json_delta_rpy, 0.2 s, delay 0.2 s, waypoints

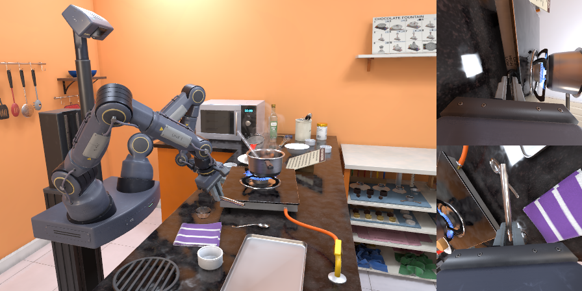R 477 34 974, 16 39 -91, -35 -84 -42, 12. L 385 399 898, 88 11 -46, 47 -18 86, 10. Base. Camera 814 -1003 1430, -30 92 -24, 95 30 -1

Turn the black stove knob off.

{"right": {"position": {"x": 0.4, "y": -0.3, "z": 0.0}, "rotation": {"roll": 0.5, "pitch": 0.1, "yaw": 0.5}, "grip": 0.00}, "left": {"position": {"x": 1.8, "y": 1.0, "z": 0.0}, "rotation": {"roll": 22.1, "pitch": 6.4, "yaw": -11.1}, "grip": 0.07}, "base": {"forward": 0.2, "left": 0.0, "turn_left": 0.0}}
